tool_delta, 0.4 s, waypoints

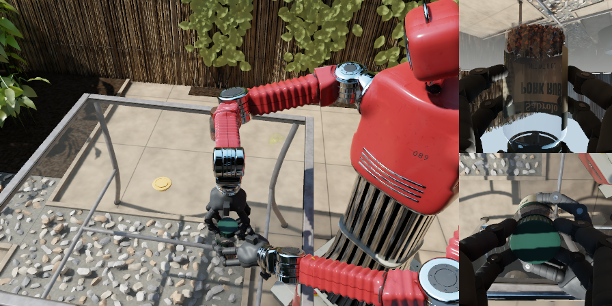R 5 840 659, 0 100 0, 100 0 -10, 36, tips 19 -26 145, 18 26 146, -18 28 146, -18 -28 146. L 3 914 659, -65 45 62, -69 0 -72, 58, tips 19 37 146, 18 -37 146, -18 -34 146, -18 34 146. Camera 1674, 1 66 75, 100 -1 0

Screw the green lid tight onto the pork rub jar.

R500500501500500499503t500498499i500501500m500502500r500499499 L501499500501499501503t500503500i500499500m500499500r500502500
